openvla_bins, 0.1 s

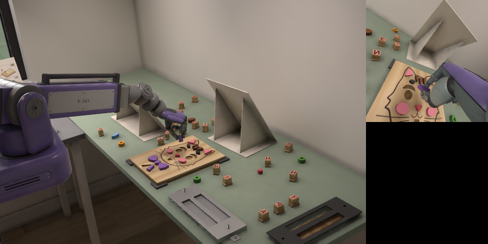R -16 53 1787, 13 90 42, 98 -20 11, 0, tips 16 41 121, 16 63 122, 7 32 70, -8 28 64, -17 31 56. Base. Camera 883, -9 -90 -42

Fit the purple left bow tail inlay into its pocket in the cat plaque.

128 128 128 128 128 128 0 128 128 128 128 128 128 128 128 128 128 128 128 128 128 128 127 130 128
